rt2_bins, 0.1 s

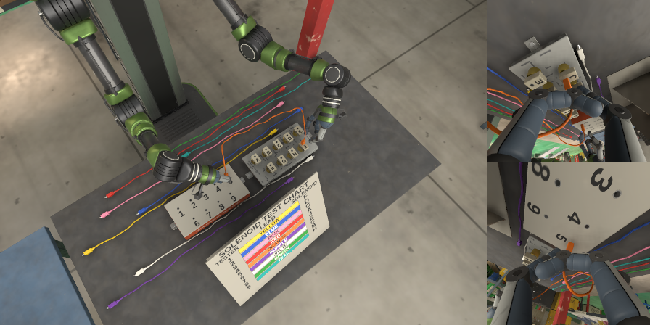R 692 -83 918, 4 46 -89, -79 -53 -30, 1, tips 0 -18 145, 12 -21 98, -12 22 145. L 754 278 933, 3 -37 -93, 85 -47 22, 0, tips 0 19 146, 12 22 98, -12 -18 147. Base. Camera 1035 -244 1979, -30 23 -93, 58 81 1

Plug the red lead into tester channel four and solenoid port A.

0 122 119 138 114 127 126 254 128 128 128 128 128 128 128 128 128 121 130 138 140 127 131 254 128 128 128 128 128 128 128 128 128 128 128 128
